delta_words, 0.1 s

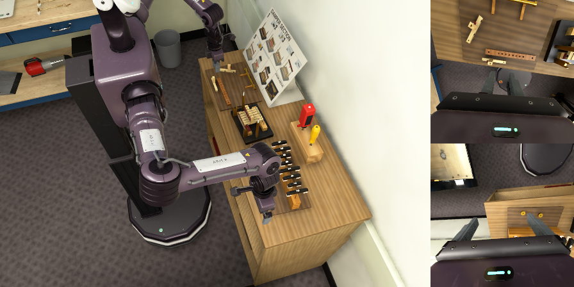R 106 1016 416, 0 100 0, -26 0 96, 110. L -42 1069 1145, 0 100 0, 33 -1 -94, 30. Base. Camera 1229, -4 83 55, 100 4 0

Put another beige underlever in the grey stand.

R right 0 L left 14 down 19 away 22 cw 4 B500500500
